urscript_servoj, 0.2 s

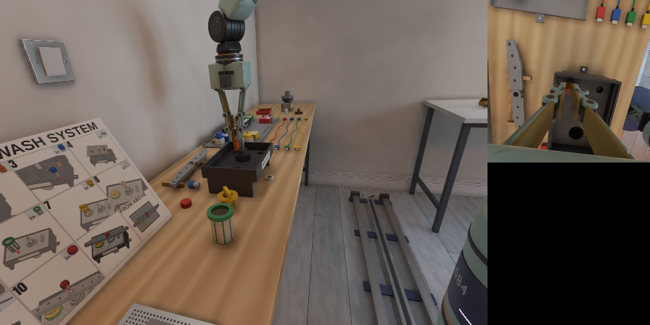R joints 26 35 101 0 44 64, 720 -335 927, 0 0 -100, -100 0 0, 15. Torso joints 35. Base. Camera 427 439 1162, 30 -87 -39, -95 -30 -7
servoj([0.4536, 0.6073, 1.7633, 0.0056, 0.7723, 1.1180])
rq_move(234)
set_torso([0.035])
set_base([0.000, 0.000, 0.0000])

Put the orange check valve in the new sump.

servoj([0.4527, 0.6118, 1.7675, 0.0061, 0.7638, 1.1188])
rq_move(239)
set_base([0.000, 0.000, 0.0001])
